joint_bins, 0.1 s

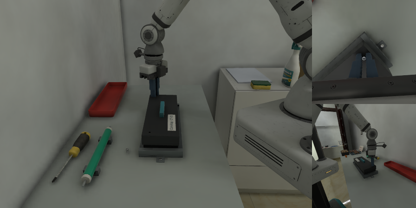R joints -43 34 107 0 39 -164, 438 351 82, 0 0 -100, 46 -89 0, 8. Torso joints 549. Base. Camera -323 661 422, 84 -35 -43, -39 -92 -2

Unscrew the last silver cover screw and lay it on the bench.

128 128 128 128 128 128 54 128 128 128 128
